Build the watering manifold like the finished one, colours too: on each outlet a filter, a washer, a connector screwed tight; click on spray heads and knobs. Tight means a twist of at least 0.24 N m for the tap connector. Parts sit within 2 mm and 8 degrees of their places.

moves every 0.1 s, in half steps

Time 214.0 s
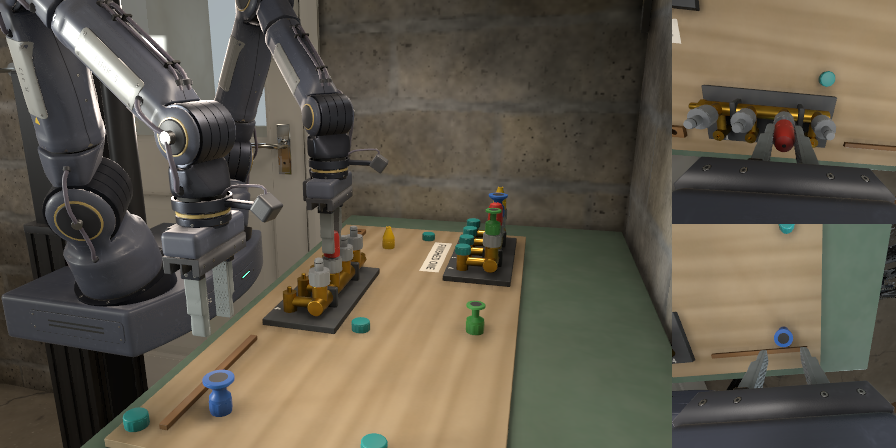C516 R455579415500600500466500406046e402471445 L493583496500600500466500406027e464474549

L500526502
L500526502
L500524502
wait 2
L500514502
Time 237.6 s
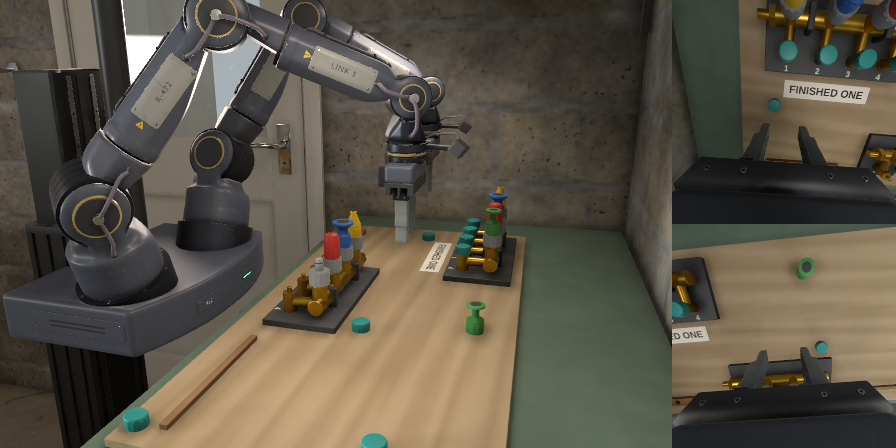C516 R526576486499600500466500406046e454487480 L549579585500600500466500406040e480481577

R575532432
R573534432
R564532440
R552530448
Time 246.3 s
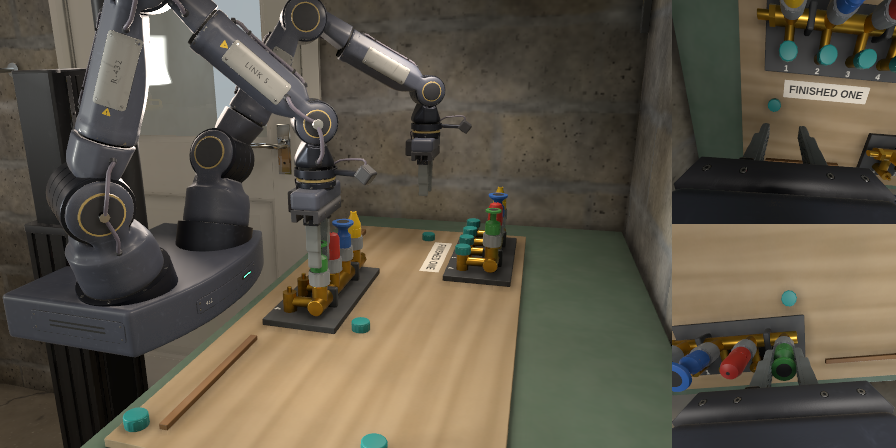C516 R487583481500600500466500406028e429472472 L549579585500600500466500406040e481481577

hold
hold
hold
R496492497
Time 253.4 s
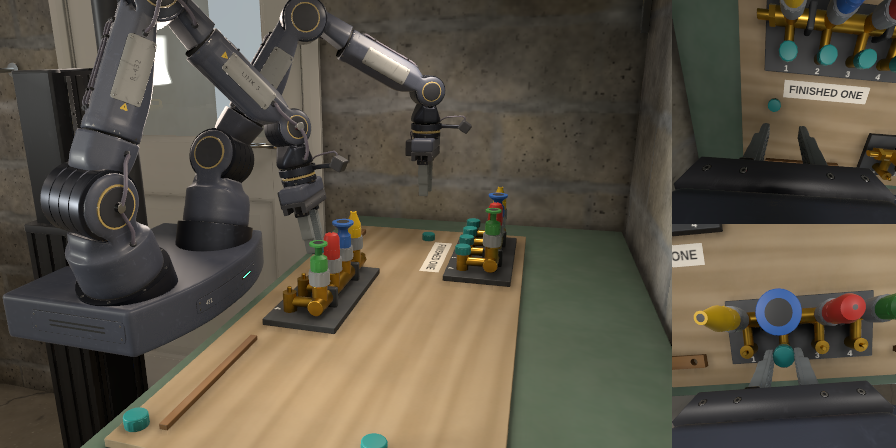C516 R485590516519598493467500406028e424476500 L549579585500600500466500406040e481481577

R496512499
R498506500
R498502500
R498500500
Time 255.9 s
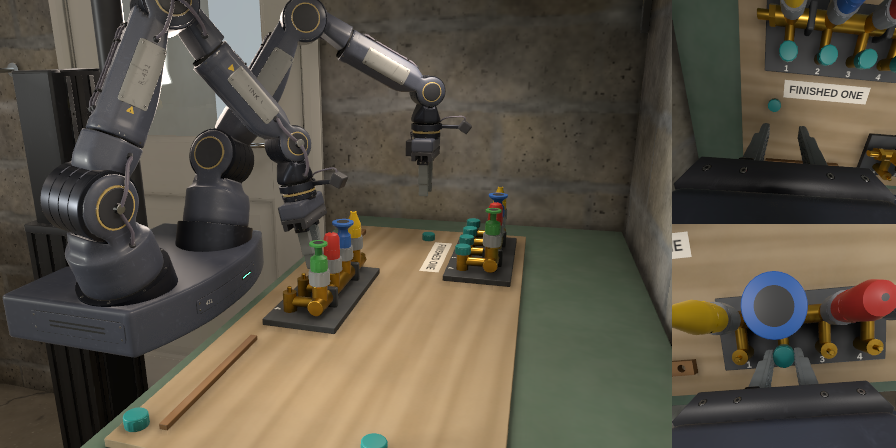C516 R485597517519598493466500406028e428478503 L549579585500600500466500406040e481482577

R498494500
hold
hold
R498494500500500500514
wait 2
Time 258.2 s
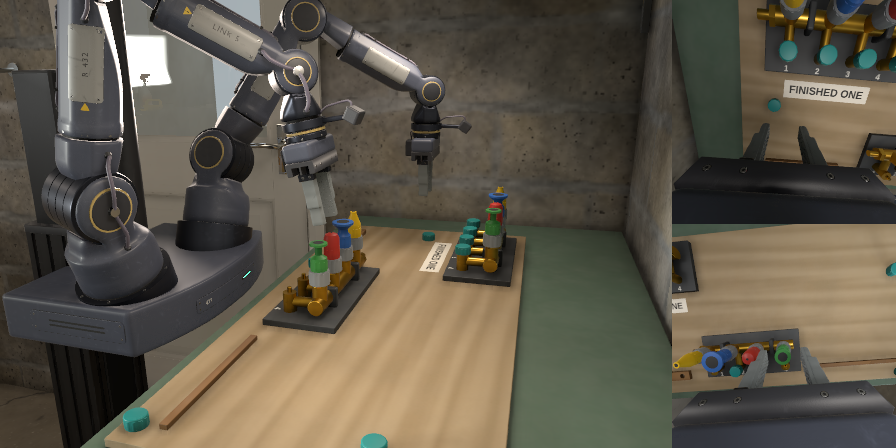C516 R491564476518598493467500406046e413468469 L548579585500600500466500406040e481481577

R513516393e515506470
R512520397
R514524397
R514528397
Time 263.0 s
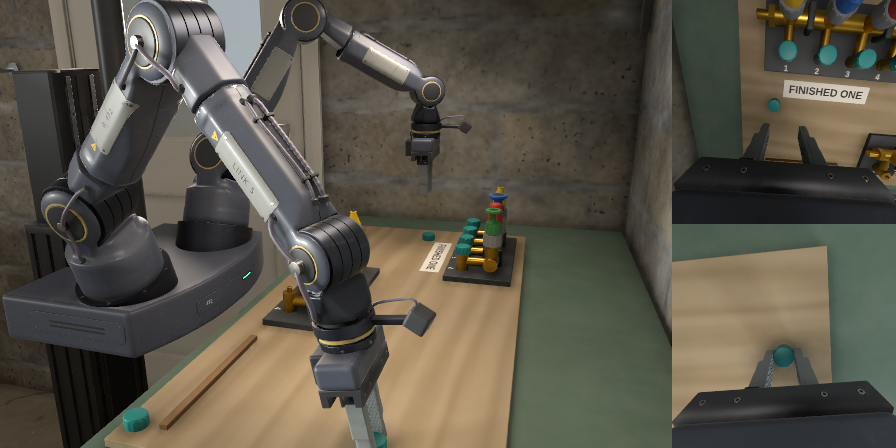C516 R502607393519598493466500406028e447494432 L548579585500600500466500406040e480481577

R490456543
R484446568e478452555
R481442586e472446564
R479444594e462448562
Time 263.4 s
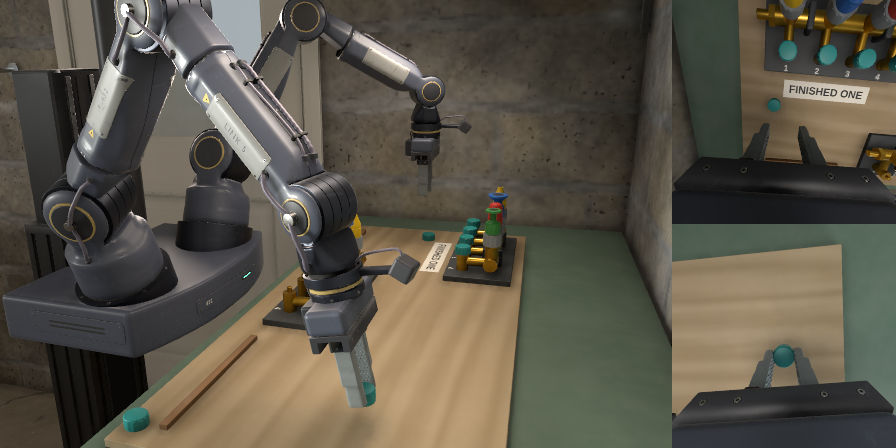C516 R500597406520598493466500406028e442484442 L548579585500600500466500406040e480481577

R477446595e457454557
R477450595e454460555
R477452595
R477454595
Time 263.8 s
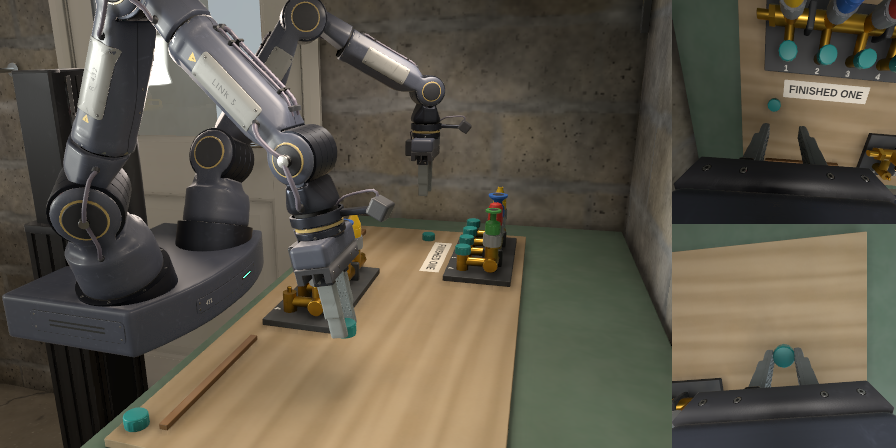C516 R495585427519598493466500406028e431475454 L548579585500600500466500406040e481481577

R478456598
R478460600
R476462601
R475464605
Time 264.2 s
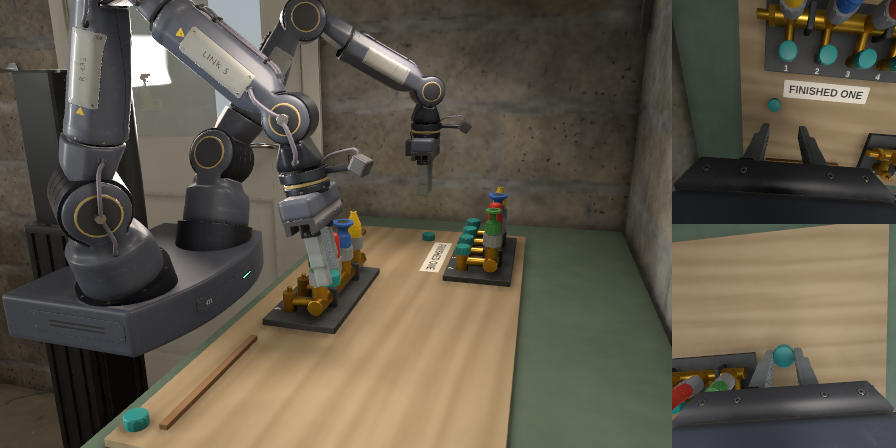C516 R490577449519598493466500406028e419470463 L548579585500600500466500406040e481481577

R475468603
R477474604
R475482605
R475490605
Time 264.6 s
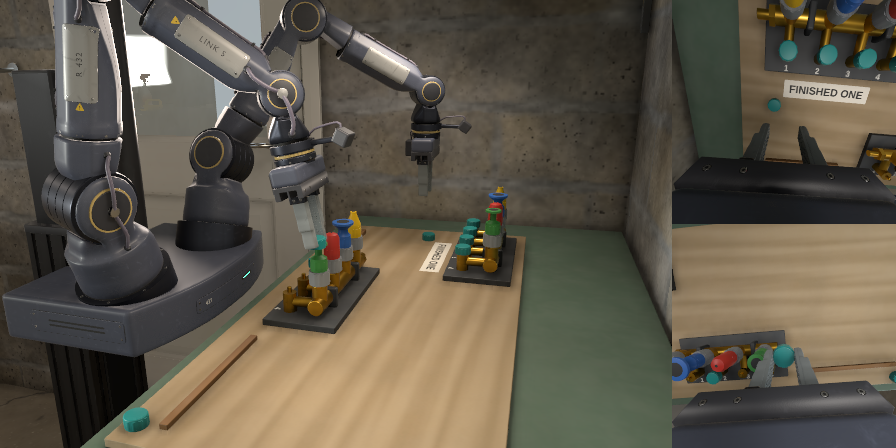C516 R486571472519598493466500406028e411468470 L548579585500600500466500406040e481481577

R475502605
R476516601
R478538591e512508567
R483554574
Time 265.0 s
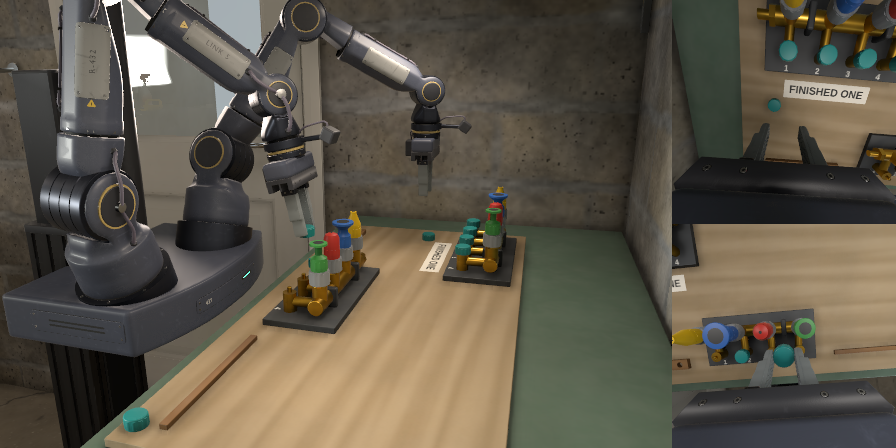C516 R481575494519598493466500406028e411468482 L548579585500600500466500406040e481481577

R488560547502500500500
R493558525
R496546509
R495536503
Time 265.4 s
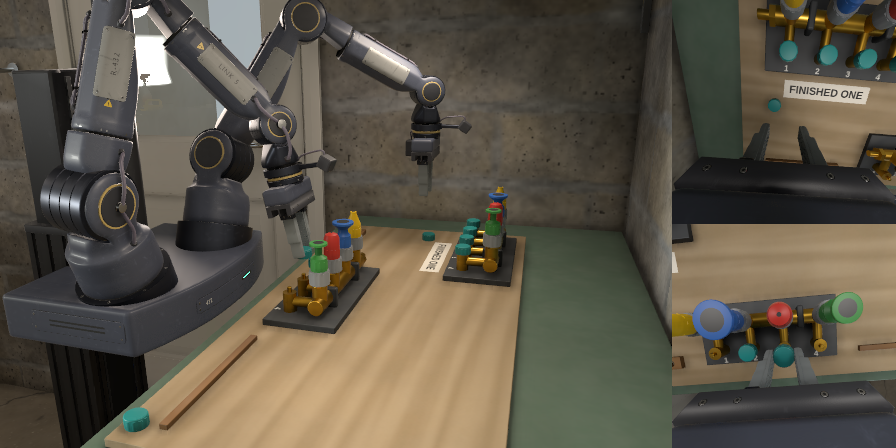C516 R480587501519598493466500406028e418471492 L549579585500600500466500406040e481481577

R498524500
R498516498
R498510498
R496504499
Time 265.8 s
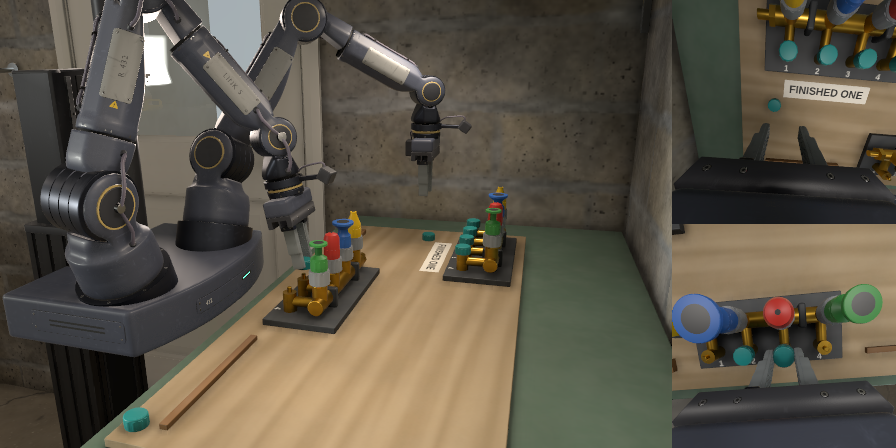C516 R480591501519598493466500406028e421473494 L548579585500600500466500406040e481481577

hold
R498500500
hold
hold
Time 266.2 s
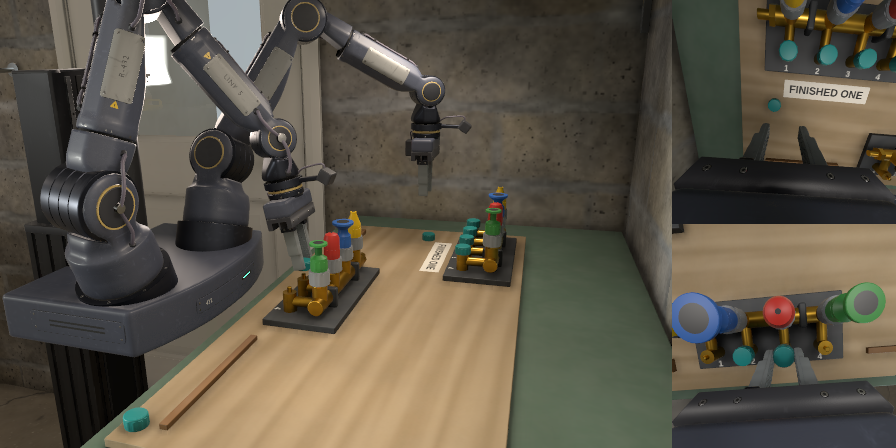C516 R480592501519598493466500406028e421473494 L548579585500600500466500406040e481481577

hold
hold
hold
R496498497
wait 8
R498510498
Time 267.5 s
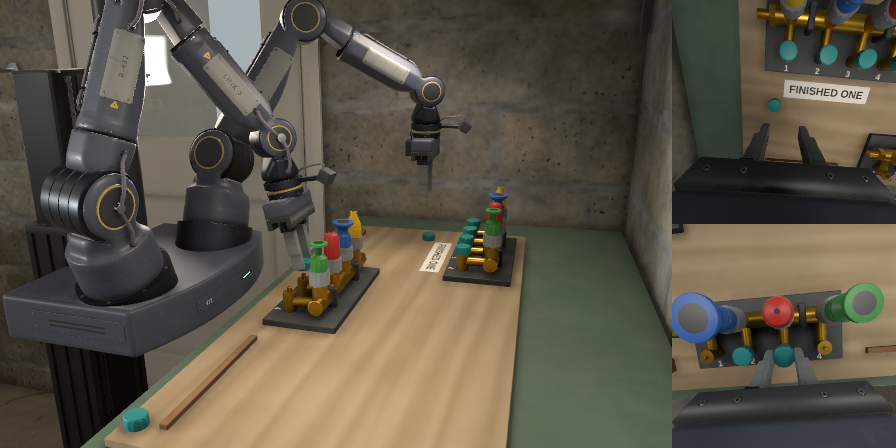C516 R479592501519598493466500406028e421473494 L548579585500600500466500406040e481481577

R498520498
R496518499
R498512500
hold
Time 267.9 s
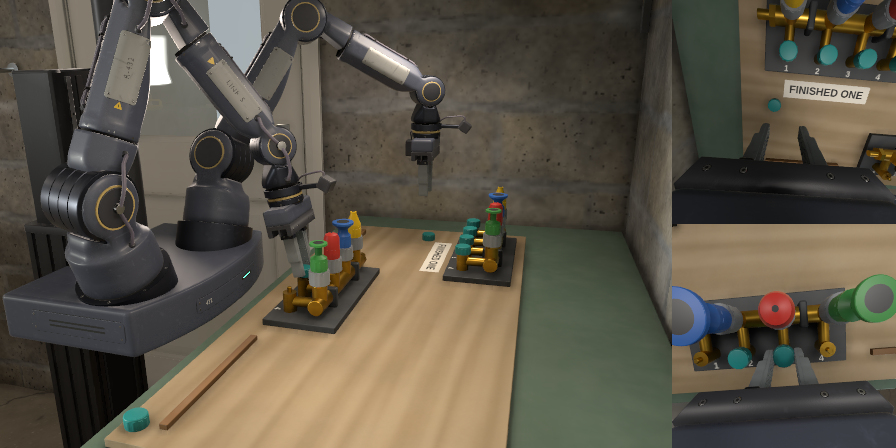C516 R479595501519598493466500406028e424474495 L548579585500600500466500406040e481481577

R498502498
hold
hold
R498508500
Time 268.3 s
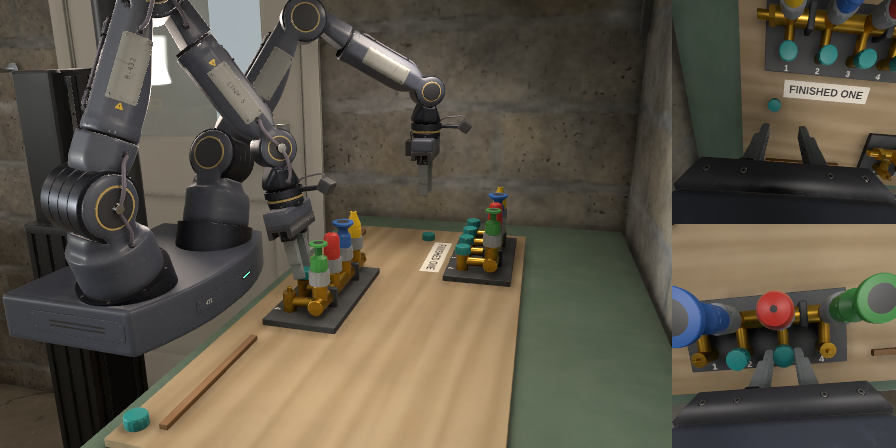C516 R479596501519598493466500406028e424474496 L548579585500600500466500406040e481481577

R498518500
R498522500
R498526500
R498528500
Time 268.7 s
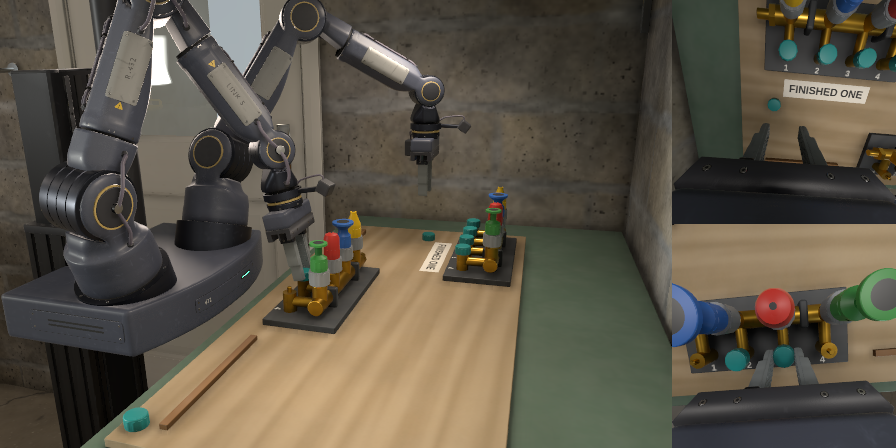C516 R479597501520598493466500406029e425475497 L548579585500600500466500406040e481481577

hold
hold
hold
R498516498
R498506498
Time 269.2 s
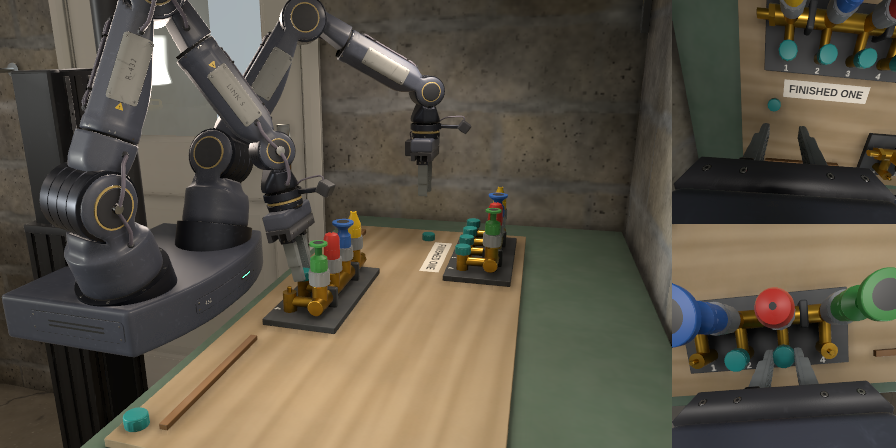C516 R479597501520598493466500406028e425475497 L548579585500600500466500406040e481482577

R498502500
R498498500
R498496500
hold
hold
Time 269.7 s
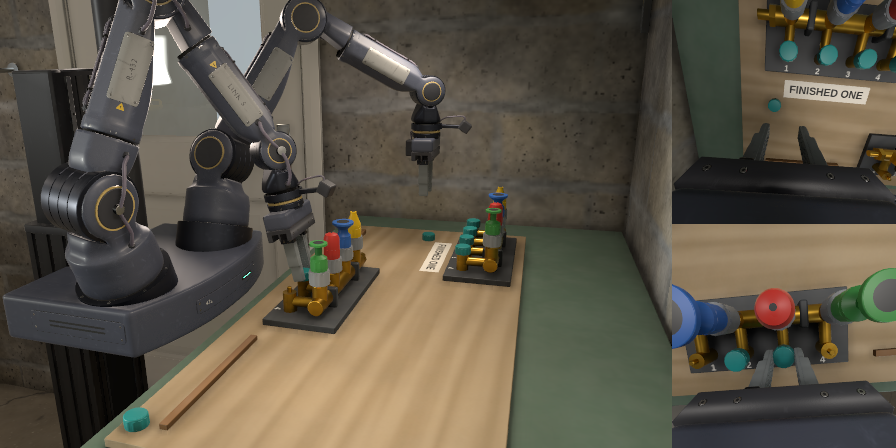C516 R479597501519598493466500406028e425475496 L549579585500600500466500406040e481482577

R498496500500500500514
hold
hold
hold
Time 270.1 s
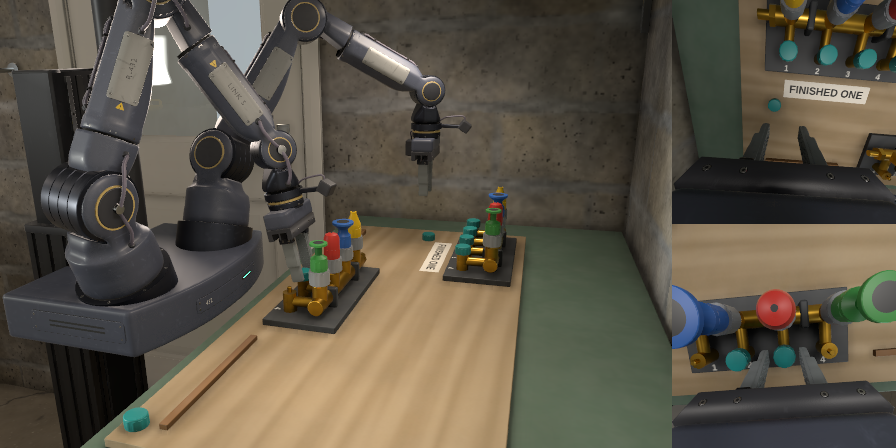C516 R479596501519598493466500406042e425474496 L548579585500600500466500406040e481481577

hold
hold
R498492498
R498480498
R492466488500500500504
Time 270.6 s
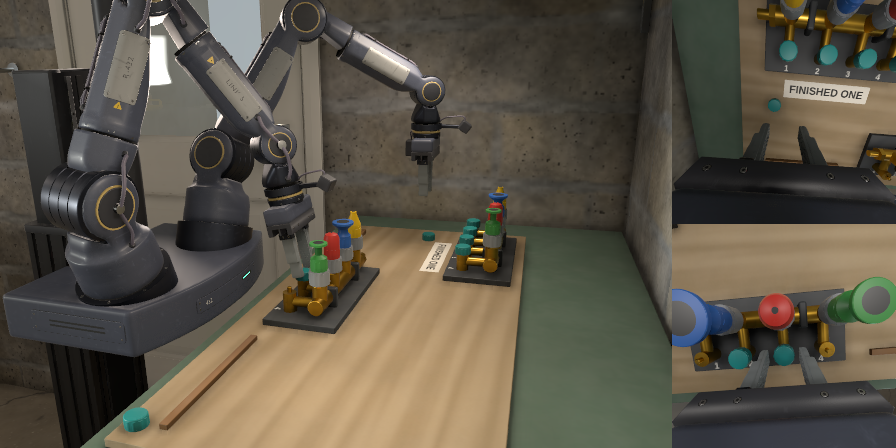C516 R479594501519598493466500406042e423474495 L549579585500600500466500406040e481481577

R483454471
R469458448
R457478423
R449496410
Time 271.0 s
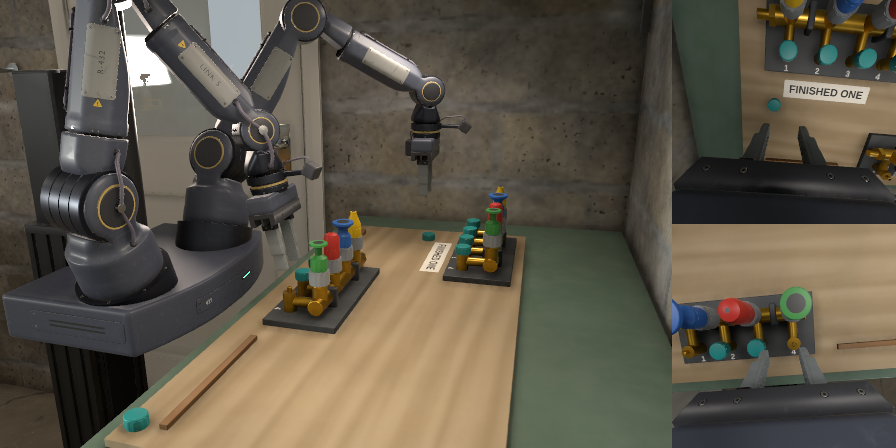C516 R472587488519598494466500406042e414469483 L548579585500600500466500406040e481481577

R449502408
R449502408
R450502406
R450504406
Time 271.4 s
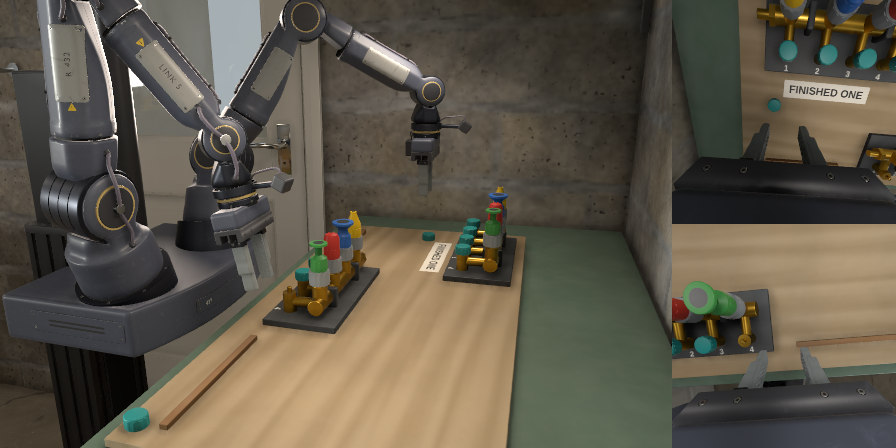C516 R462588468519598494466501406046e405467468 L548579585500600500466500406040e481481577

R448508405
R449508408
R451508412
R450508414
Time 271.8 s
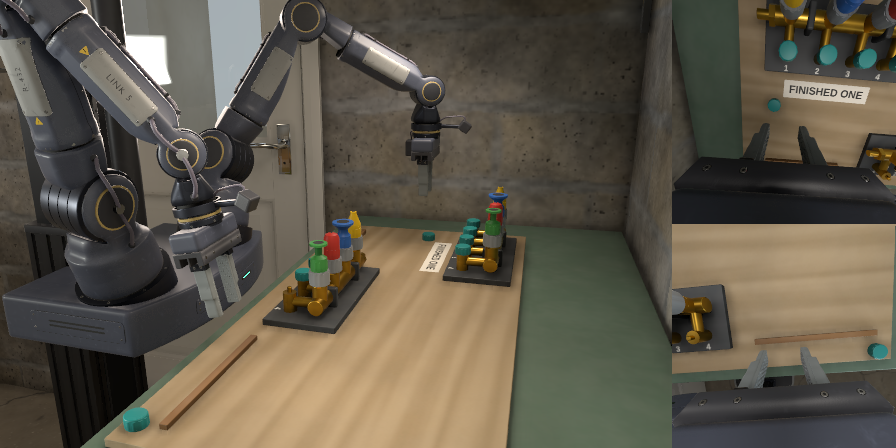C516 R451590449519598494466501406046e393470449 L548579585500600500466500406040e481481577

R451510410e401562383
R450510404e399564417
R448510403e403558452
R449512408e417550477
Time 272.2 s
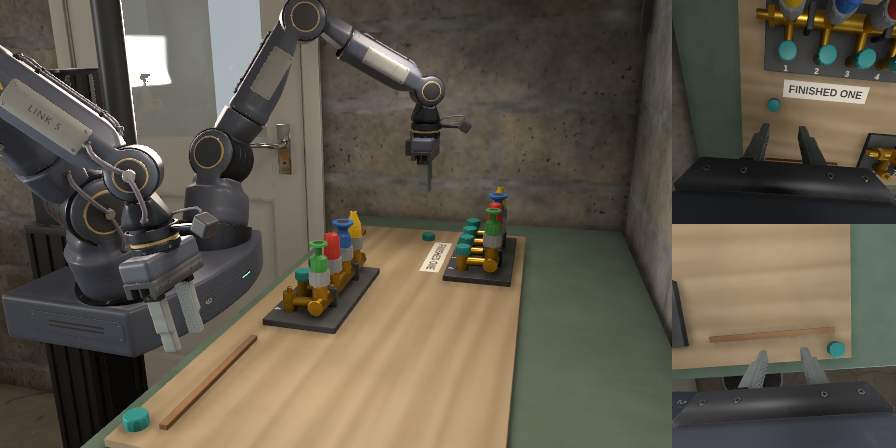C516 R440592429519598495466501406046e370485429 L548579585500600500466500406040e481481577

R455512413e435542490
R459512422e450534495
R465512435e464526496
R473512448e476520496
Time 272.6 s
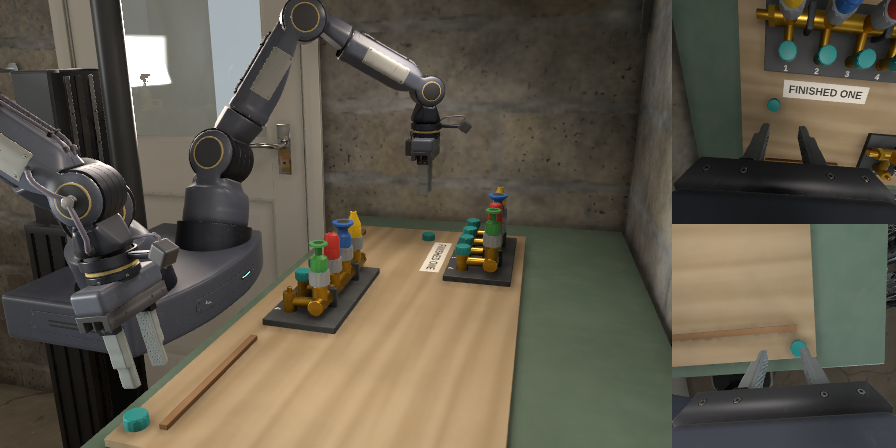C516 R432595414519598494466501406046e358493427 L548579585500600500466500406040e481481577

R480512462e487514494
R484514475
R492512488
R496510497
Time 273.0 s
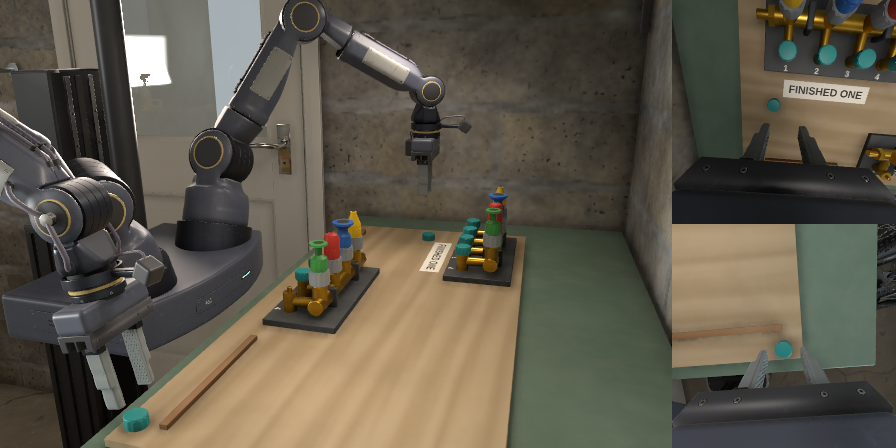C516 R430599409519598494466500406046e356496425 L548579585500600500466500406040e481481577

R498506500
hold
R498500502
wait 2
R500500500
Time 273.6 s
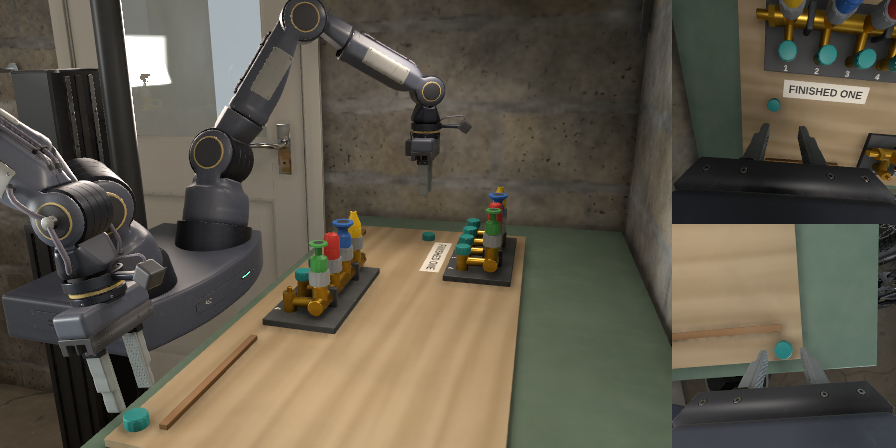C516 R430599409519598493466500406046e356496425 L548579585500600500466500406040e481481577

hold
R498502502
R500514502
R500526502
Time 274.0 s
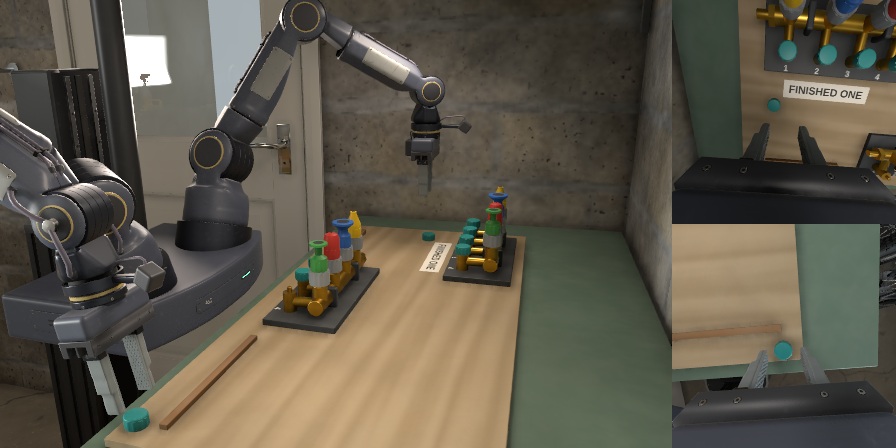C516 R430601409519598493466500406046e357496424 L548579585500600500466500406040e481481577

R500536502
R499536504
R500524502
R498510502
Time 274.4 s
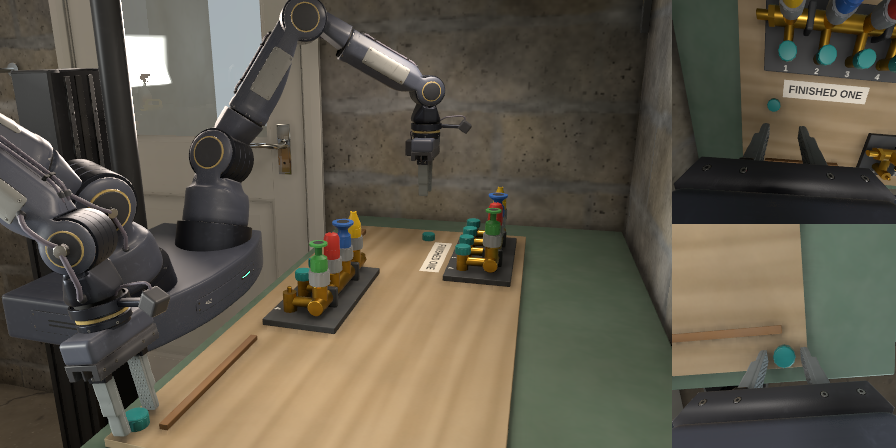C516 R430608409519598494466500406046e360500418 L548579585500600500466500406040e481481577

hold
hold
hold
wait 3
R500500502
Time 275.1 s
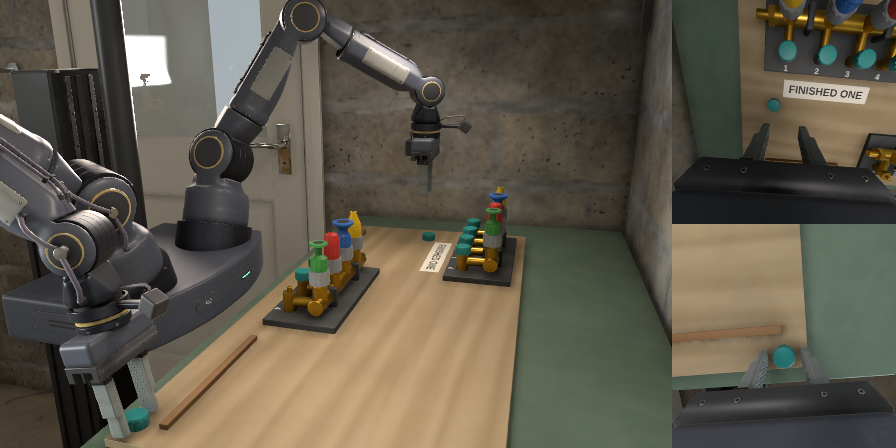C516 R430608409519598493466500406046e360500418 L548579585500600500466500406040e481481577

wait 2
R498498502
R498498502500500500460
R498498502500500500460
R498498500500500500460
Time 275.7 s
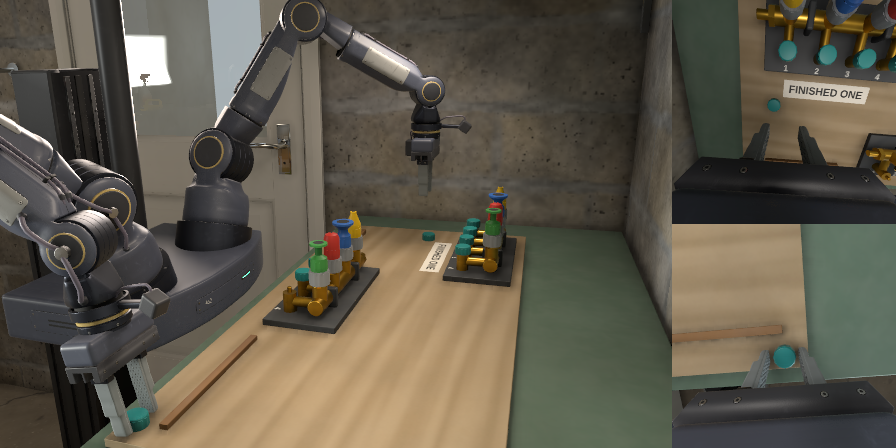C516 R430608410519598494466500406034e360500418 L548579585500600500466500406040e481481577

R498498500500500500460
hold
R500500502
hold
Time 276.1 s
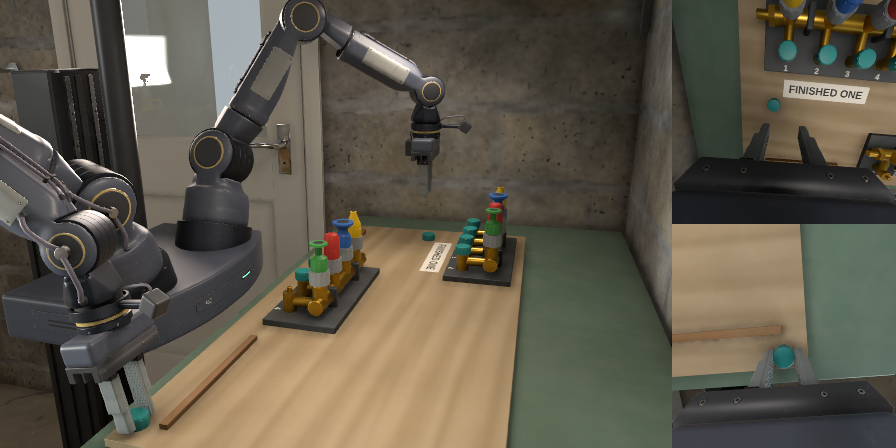C516 R430608409519598494466500406029e360500418 L548579585500600500466500406040e481481577

R501490506
R505480515
R520470538
R533466563
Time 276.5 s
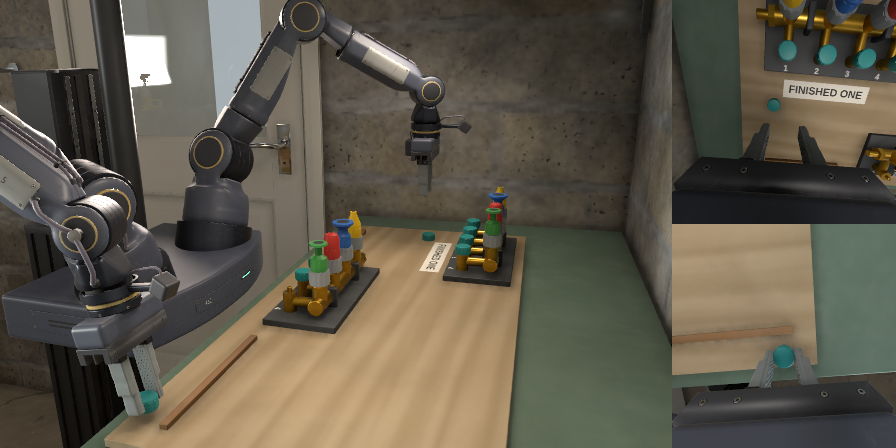C516 R433604415518598493466500406029e362496420 L548579585500600500466500406040e481481577

R544466581
R551468590
R551472590
R549476592e573482491
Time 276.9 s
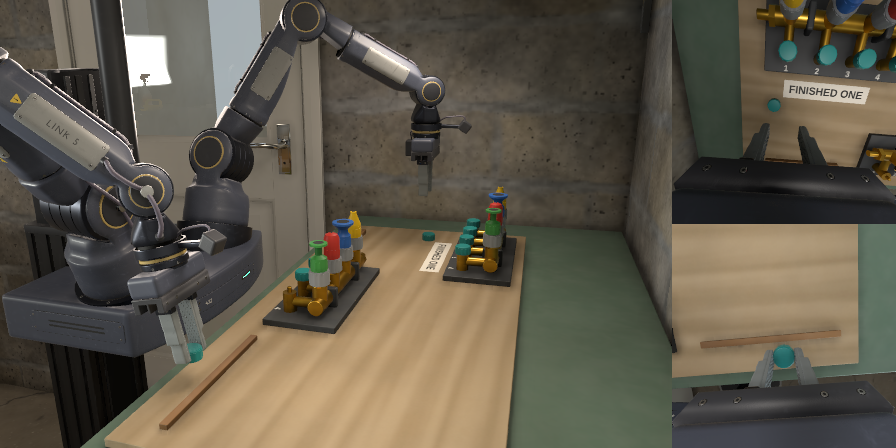C516 R444597434518598493466499406029e376488422 L548579585500600500466500406040e481481577

R549478592e571508464
R549478590e580536437
R549480588e600554429
R550480586e623562437
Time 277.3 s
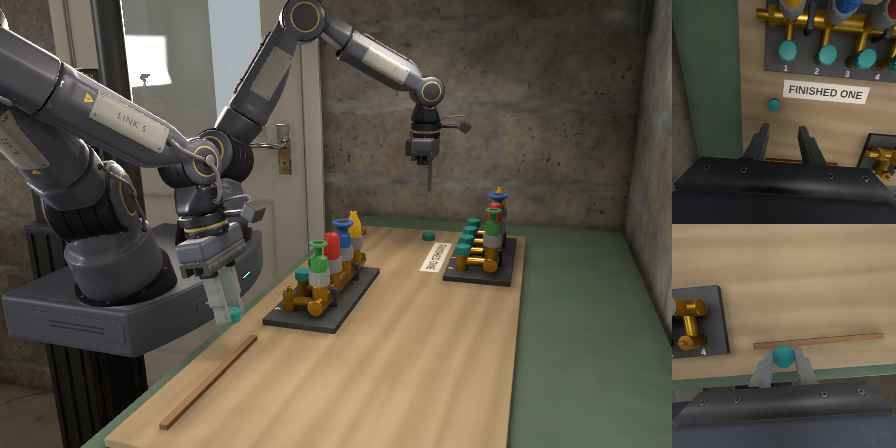C516 R455593453518598493466500406029e395493411 L548579585500600500466500406040e481481577

R538486570e624594431
R520492538e590618429
R508496514e545584455
R500498502e513530486
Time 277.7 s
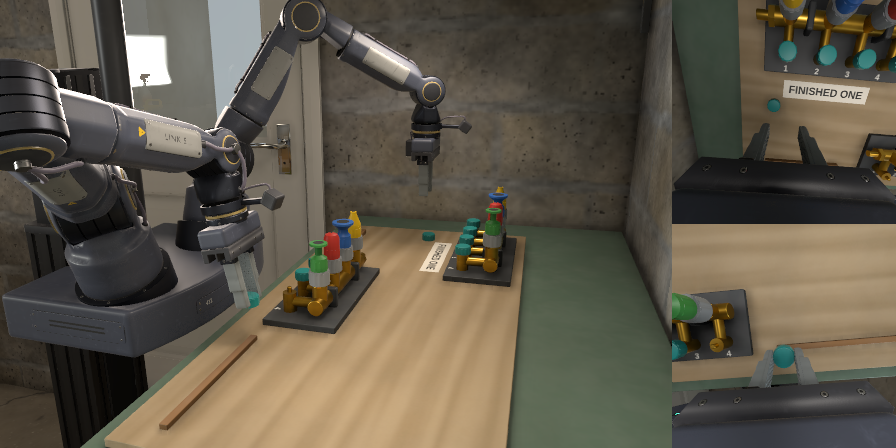C516 R460591461519598494466500406029e414512398 L548579585500600500466500406040e481481577

hold
hold
hold
R498498500
R501488494498504498500
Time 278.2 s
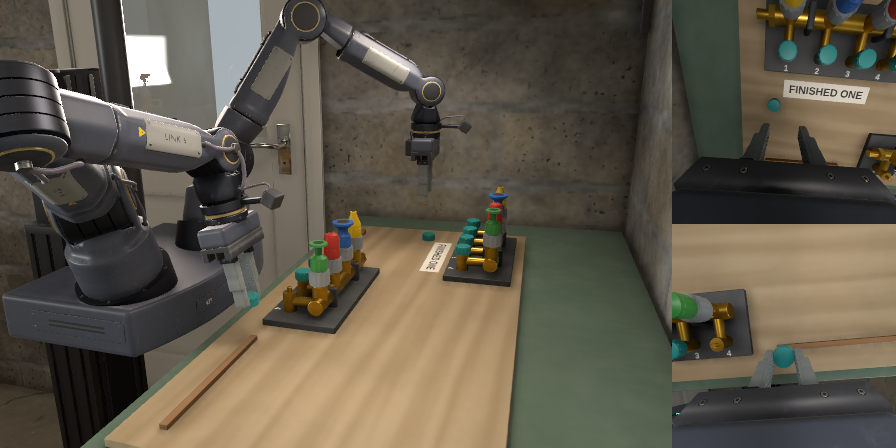C516 R460591461519598493466500406029e414513398 L548579585500600500466500406040e481481577

R506472489497508493500
R511450482496510489500
R514432476494514487500e449470511
R516420478493514484500e452470516
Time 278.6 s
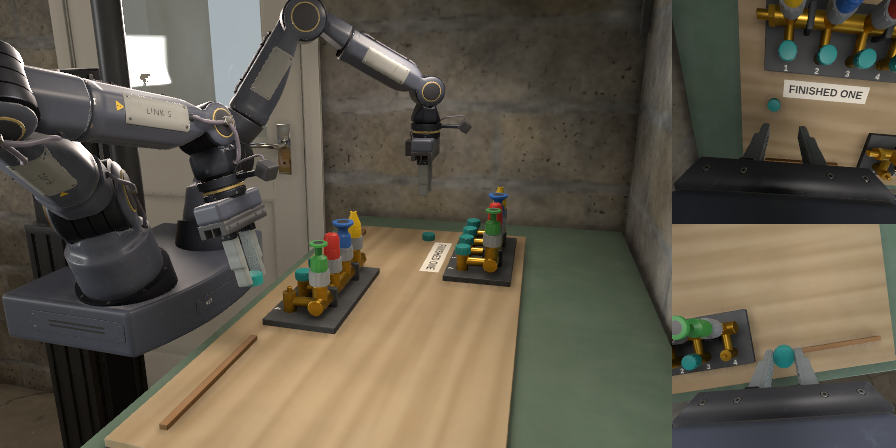C516 R463579456526596488457500410029e406507400 L548579585500600500466500406040e481481577

R516418489493510482500
R521420508493506484500e473444540
R522430526492502486500e481422562
R521458540495498493500e494422568
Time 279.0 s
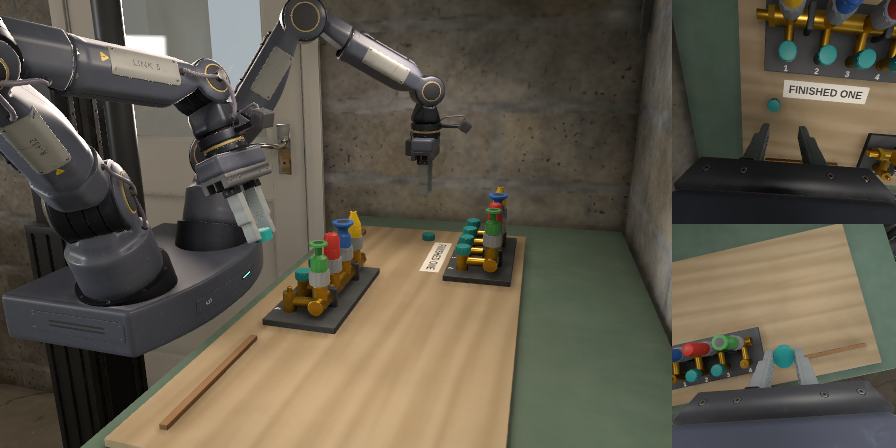C516 R467563459536592481454500411029e399495408 L548579585500600500466500406040e481481577

R518486546500496498500e504432570
R516500546502494502500e488420599
R505500538503494505500e450408641
R499502526504494503500e432416675
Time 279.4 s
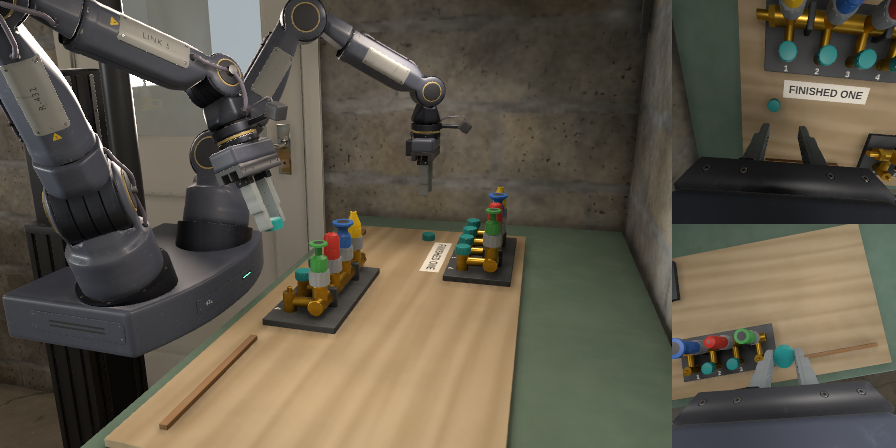C516 R470563468534593484458499409029e394477431 L548579585500600500466500406040e481481577

R507512519e454434689
R511516516502498502500e491464641
R509516516501498504500e513486577
R505512517504496503500e515494543
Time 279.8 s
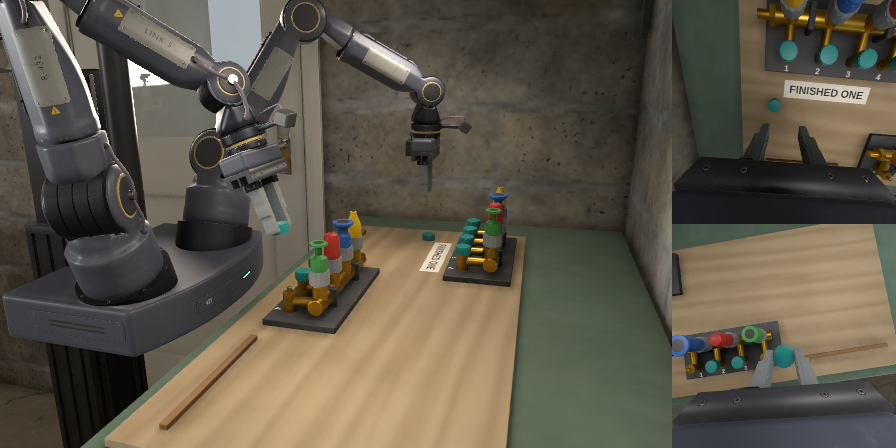C516 R472566472533593485459499409029e390468462 L549579585500600500466500406040e481482577

R501510516504496503500e515496531
R501512518501496504500e517496527
R504528533503494509500e539496546
R506548548507494516500e562498564
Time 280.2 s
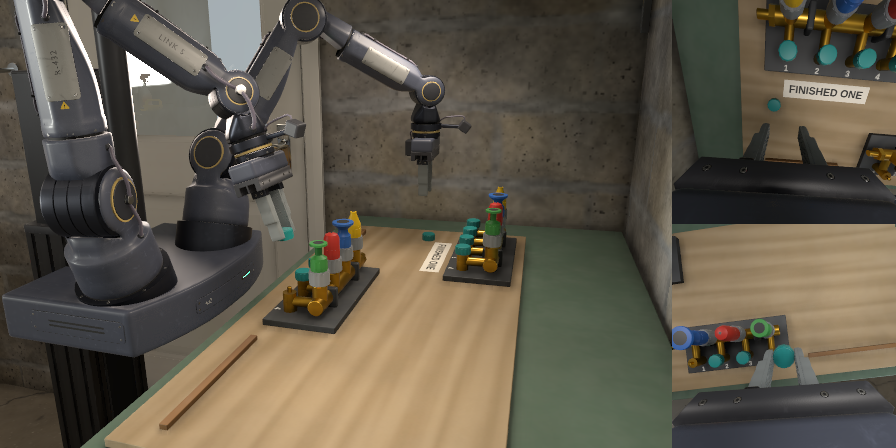C516 R474571478528595488463499407029e395467470 L548579585500600500466500406040e481481577

R503560549509494518500
R499562542507494516500
R497558528504496509500
R496550509
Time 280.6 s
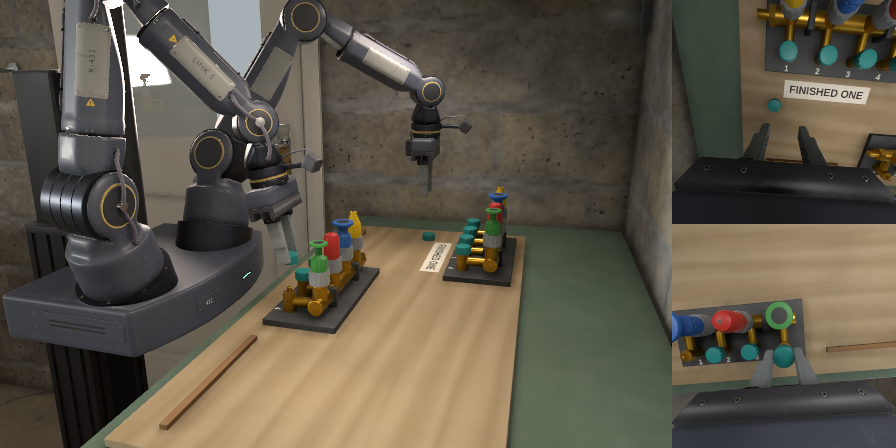C516 R474585486519598493466500406029e410468482 L549579585500600500466500406040e481481577

R496540499
R496530497
R496522499
R498514500
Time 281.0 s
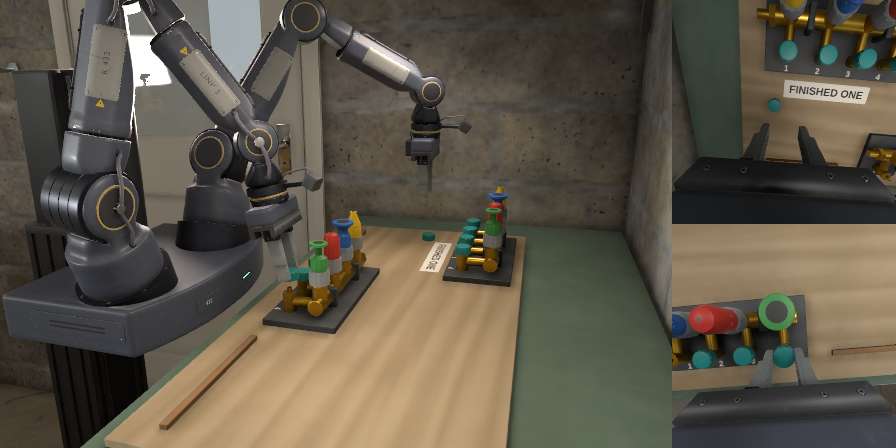C516 R474591486519598493466500406029e417470486 L548579585500600500466500406040e481481577

R498508500
hold
R498500498
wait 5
R496500497
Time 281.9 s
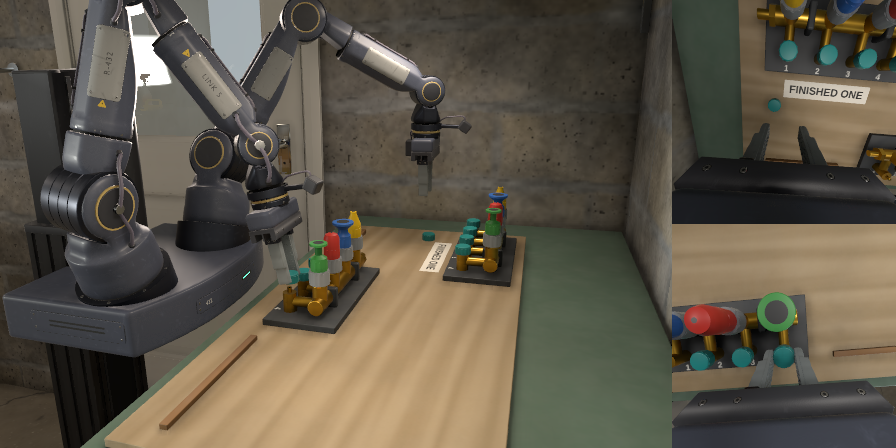C516 R474592485519598493466500406029e418470486 L548579585500600500466500406040e481481577

hold
hold
hold
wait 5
R498508500
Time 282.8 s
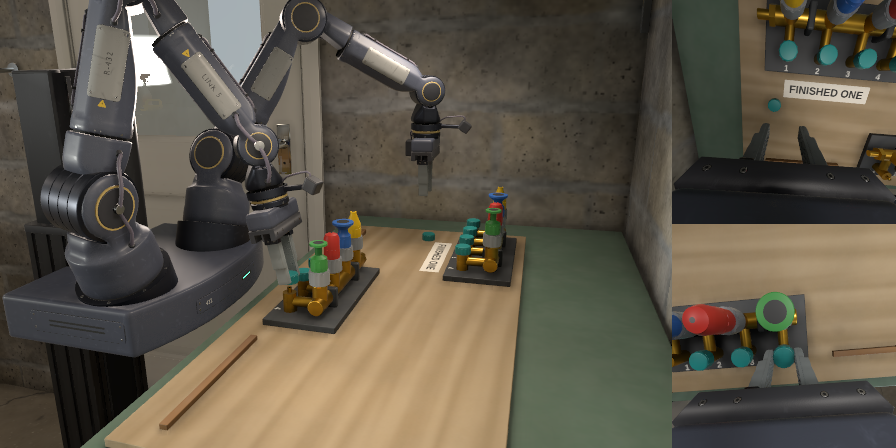C516 R474592485519598493466500406029e418470486 L548579585500600500466500406040e481481577

R496518499
R496518499
R498512500
R498508500
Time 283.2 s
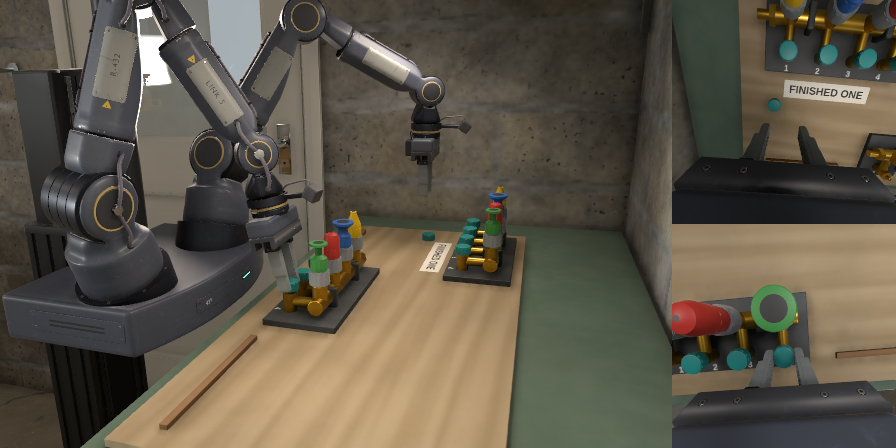C516 R474596485519598493466500406029e421471488 L548579585500600500466500406040e481481577

hold
hold
hold
R498508498
R498518498
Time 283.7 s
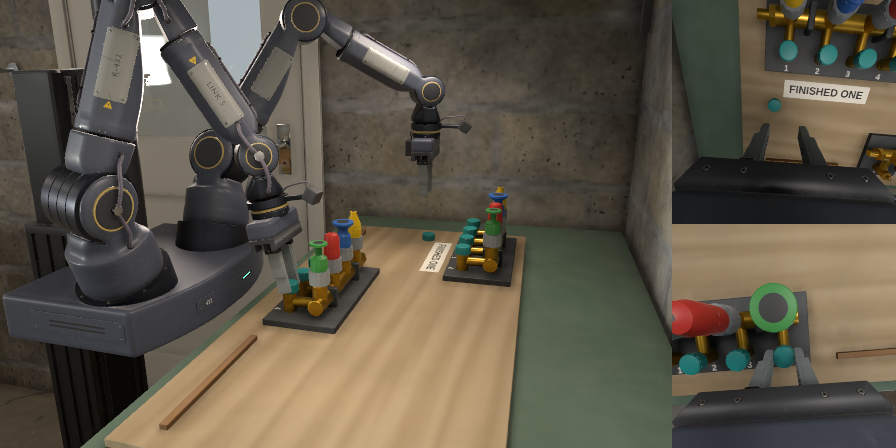C516 R474597485519598493466500406029e423472488 L548579585500600500466500406040e481481577

R498520500
R498526498
hold
hold
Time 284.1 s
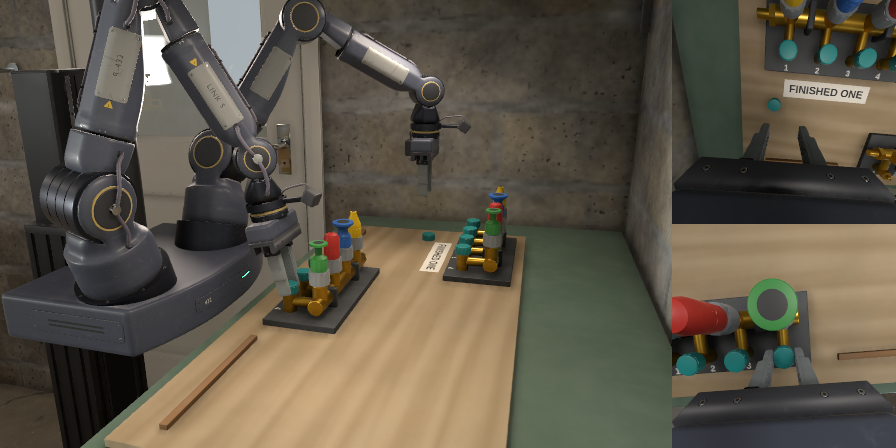C516 R474597485520598493466500406029e423472489 L548579585500600500466500406040e481481577

hold
hold
R498514498
R498506498
R498500498
